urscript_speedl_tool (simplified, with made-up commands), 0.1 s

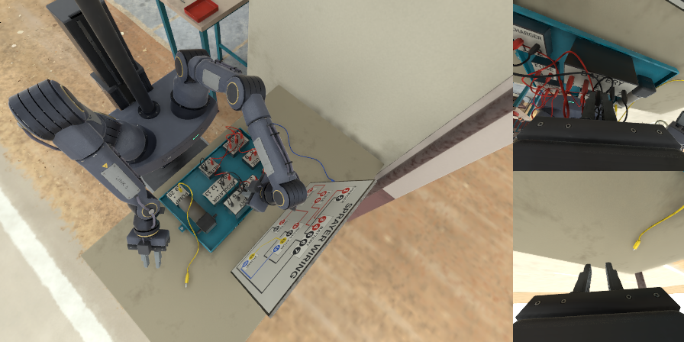R -284 865 28, -3 74 -67, 100 0 -5, 26. L 13 806 252, -48 83 28, -47 3 -88, 10. Base. Camera 946, 5 93 38, 100 -5 0

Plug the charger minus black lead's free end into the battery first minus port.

right: speedl(in_tool([0.002, 0.175, 0.072, -0.02, -0.12, -0.01]), a=5)
right: rq_move(194)
left: speedl(in_tool([0.011, -0.002, 0.017, 0.00, 0.00, 0.00]), a=5)
left: rq_move(255)
set_base([0.000, 0.000, 0.00])
